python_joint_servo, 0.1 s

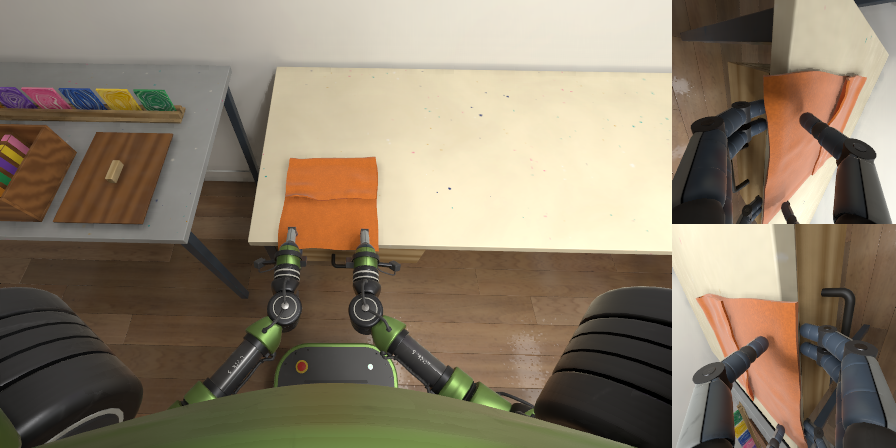R joints -47 -24 106 -90 -49 -84, 433 -73 807, 70 -3 -71, -71 3 -70, 34, tips 0 -26 146, 12 26 147, -12 26 147. L joints -36 -28 108 -95 -37 -80, 438 114 807, 71 1 -71, 71 1 71, 34, tips 0 26 145, 12 -25 147, -12 -25 147. Torso joints 618. Base. Head 0 63. Camera 94 0 1603, 45 0 -89, 0 -100 0
right.servo_j([-0.822, -0.423, 1.849, -1.577, -0.858, -1.458])
right.gripper.move(0.034)
right.move_thumb(0.000, -0.026, 0.146)
right.move_index(0.012, 0.026, 0.147)
right.move_middle(-0.012, 0.026, 0.147)
left.servo_j([-0.630, -0.496, 1.892, -1.663, -0.640, -1.393])
left.gripper.move(0.034)
left.move_thumb(0.000, 0.026, 0.145)
left.move_index(0.012, -0.025, 0.147)
left.move_middle(-0.012, -0.025, 0.147)
torso.move(0.618)
base.move(0.000, 0.000, 0.000)
head.move(0.001, 1.100)

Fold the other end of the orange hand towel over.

right.servo_j([-0.817, -0.423, 1.857, -1.570, -0.853, -1.468])
right.gripper.move(0.025)
right.move_thumb(0.000, -0.021, 0.146)
right.move_index(0.012, 0.021, 0.147)
right.move_middle(-0.012, 0.020, 0.147)
left.servo_j([-0.631, -0.495, 1.897, -1.653, -0.641, -1.405])
left.gripper.move(0.026)
left.move_thumb(0.000, 0.022, 0.145)
left.move_index(0.012, -0.020, 0.147)
left.move_middle(-0.012, -0.020, 0.147)
